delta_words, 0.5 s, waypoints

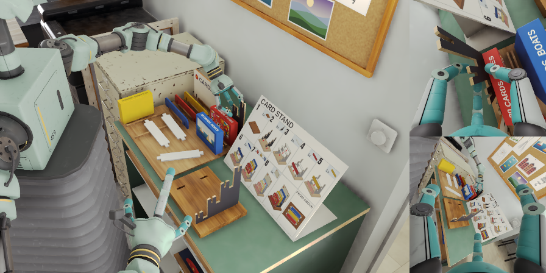R -89 651 550, 10 11 99, 96 -26 -7, 142, tips 0 -82 147, 71 41 147, -71 41 147. L 127 873 1199, 48 75 -45, -78 13 -61, 32, tips 0 24 147, 21 -12 147, -21 -12 146. Base. Camera 1017, 1 64 77, 100 -1 0

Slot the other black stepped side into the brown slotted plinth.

R right 0 tipaway 0t500500500m500500500 L right 0 close 32t500480498i493505500m507504501 B500500500
